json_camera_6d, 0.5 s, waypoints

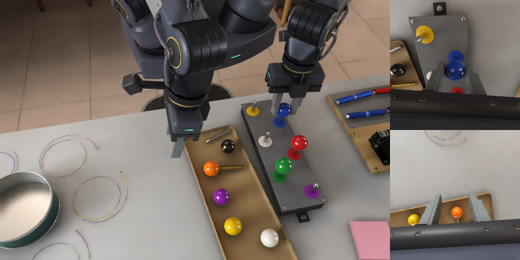R -41 21 627, -20 61 77, -18 -79 59, 45. L 210 -49 762, -2 66 75, 100 -4 6, 34. Camera 664, 0 -60 -80
{"right": {"position": [-0.041, 0.021, 0.627], "rotation": [-0.964, 0.021, -0.265, -0.178, -0.791, 0.586], "gripper": 0.045}, "left": {"position": [0.210, -0.049, 0.762], "rotation": [-0.068, -0.754, 0.654, 0.998, -0.038, 0.059], "gripper": 0.034}}

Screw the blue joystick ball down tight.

{"right": {"position": [-0.042, 0.021, 0.627], "rotation": [-0.964, 0.021, -0.265, -0.178, -0.791, 0.586], "gripper": 0.045}, "left": {"position": [0.210, -0.049, 0.762], "rotation": [0.435, -0.678, 0.593, 0.901, 0.335, -0.277], "gripper": 0.045}}
